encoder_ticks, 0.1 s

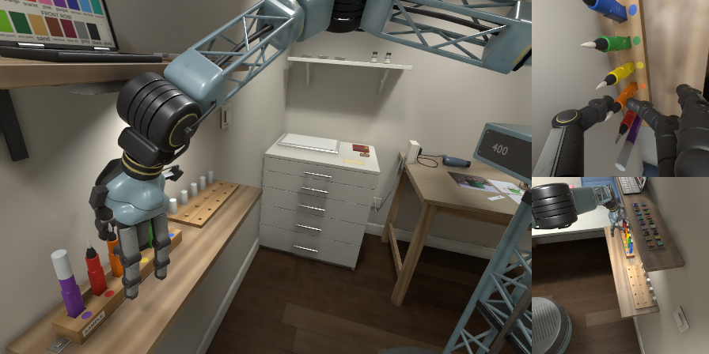R joints 31 74 61 92 77 -55 99, 902 42 114, 43 -12 -89, -75 49 -43, 19, tips 0 -23 176, 30 100 174, 0 19 177, -30 101 174. Torso joints 694. Base. Camera 643 451 443, -3 -91 -41, -100 0 7
2404,2889,2737,3089,2923,1427,3180,19,0,-23,176,30,100,174,0,19,177,-30,101,174,694,0,0,2048

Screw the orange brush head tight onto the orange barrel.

2413,2908,2761,3091,2899,1405,3399,3,0,-21,175,30,101,174,0,16,177,-30,102,173,694,0,0,2048
